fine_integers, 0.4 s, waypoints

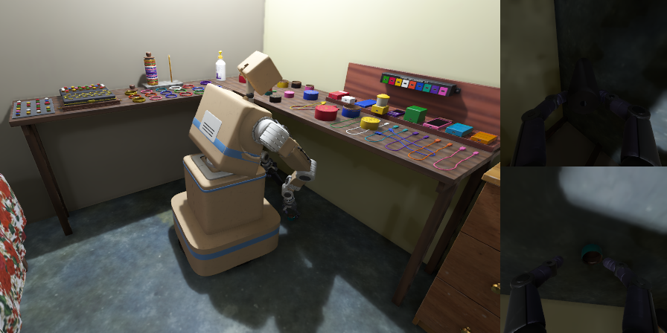R 416 -86 65, 32 12 -94, -35 94 0, 62, tips 0 -40 146, 0 39 146. L 454 212 201, 55 27 -79, -77 -21 -60, 42, tips 0 30 146, 0 -29 146. Base. Camera -468 -1116 1142, 43 76 -49, 88 -48 3
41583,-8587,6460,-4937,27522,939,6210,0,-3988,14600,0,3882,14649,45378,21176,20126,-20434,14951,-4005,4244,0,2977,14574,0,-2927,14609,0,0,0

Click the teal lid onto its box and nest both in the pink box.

41573,-8583,6509,-4903,27591,834,6163,0,-3972,14600,0,3869,14660,45331,21177,20131,-20327,14897,-4085,2849,0,1007,13965,0,151,13425,1877,-1535,1008
